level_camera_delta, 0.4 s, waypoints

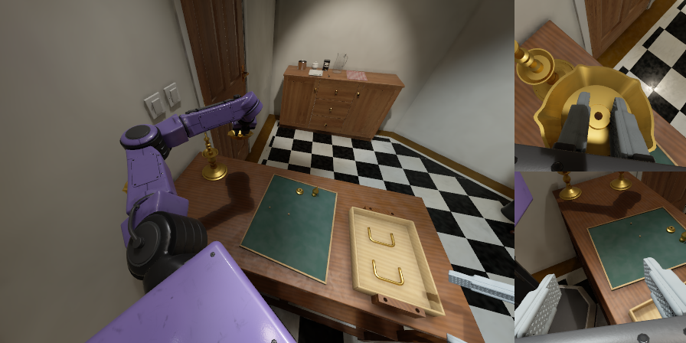R 334 363 32, -65 55 53, 58 -9 81, 94. L -78 444 673, -24 83 50, 95 11 29, 25. Base. Head 48 46. Camera 733, 0 72 69, 100 0 0

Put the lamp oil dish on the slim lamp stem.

R500500500 L429485589533446507475
